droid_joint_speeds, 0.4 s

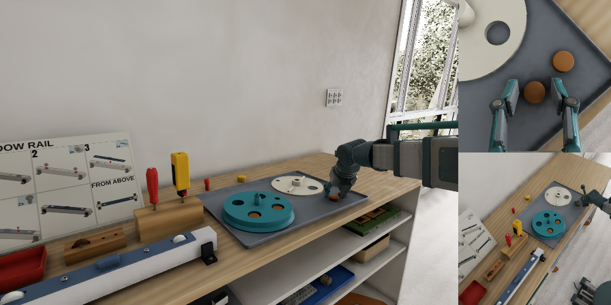R joints 21 79 51 51 -14 -47 -155, 664 -282 30, 43 -36 -83, -64 -77 0, 46. Torso joints 631. Base. Camera 191 469 397, 82 -52 -25, -54 -84 -1

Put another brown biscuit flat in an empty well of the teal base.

[0.00, 0.00, 0.000, 0.000, 0.00, 0.00, 0.00, 0.71, 0.000, 0.000, 0.000, 0.000]
